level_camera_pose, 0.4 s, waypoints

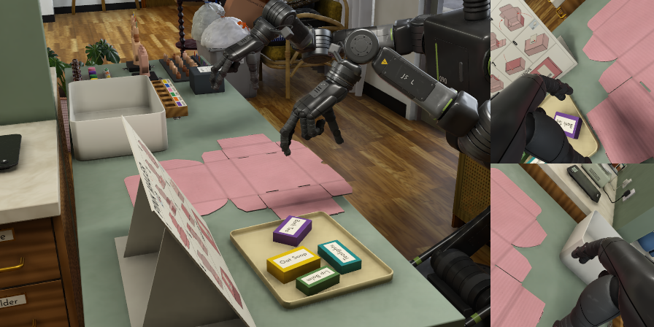R -39 463 1635, -17 99 1, -92 -15 -37, 96, tips 15 -12 123, 23 106 124, 6 106 125, -10 40 66, -22 39 60. L 129 475 1216, 5 100 1, 97 -5 24, 96, tips 15 12 123, 23 -106 124, 6 -106 125, -10 -40 66, -22 -39 60. Base. Camera 636, -1 39 92, 100 3 0
R490616659483599501408485463096t500500500i500500500m500500500r500500500l500500500 L532619554505600501597495524096t500500500i500500500m500500500r500500500l500500500 B500500500

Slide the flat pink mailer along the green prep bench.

R496619666505600502407505463096 Ll501500500
